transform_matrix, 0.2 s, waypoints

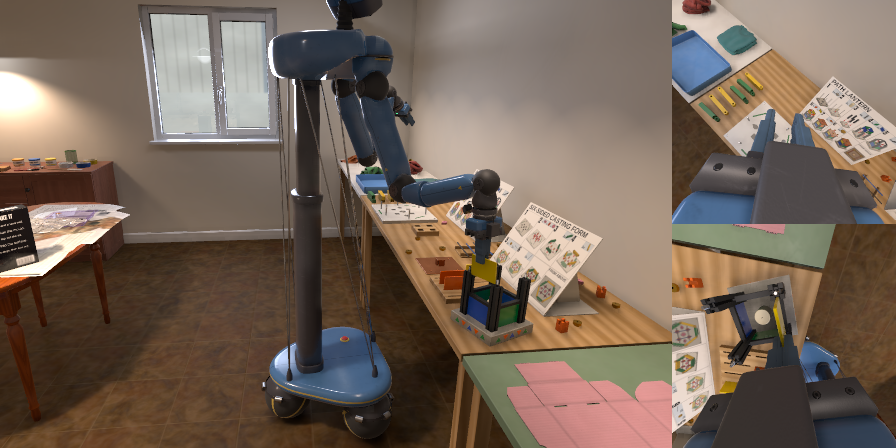R 296 -665 1031, 2 -8 -100, -97 -24 0, 3. L 481 448 1315, 66 38 -65, 50 -87 0, 26. Base. Camera -366 -1728 1523, 20 93 -31, 98 -21 1
right matrix: 0.244 -0.970 0.023 0.296 -0.966 -0.245 -0.083 -0.665 0.086 -0.003 -0.996 1.031; gripper: 0.003
left matrix: 0.562 0.500 0.660 0.481 0.325 -0.866 0.380 0.448 0.761 0.001 -0.649 1.315; gripper: 0.026
base: 0.000 0.000 0.000

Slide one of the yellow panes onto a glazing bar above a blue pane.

right matrix: 0.244 -0.970 0.008 0.297 -0.969 -0.245 -0.019 -0.667 0.020 -0.003 -1.000 1.022; gripper: 0.000
left matrix: 0.559 0.501 0.660 0.482 0.336 -0.865 0.372 0.448 0.758 0.014 -0.652 1.315
base: 0.000 -0.001 0.000
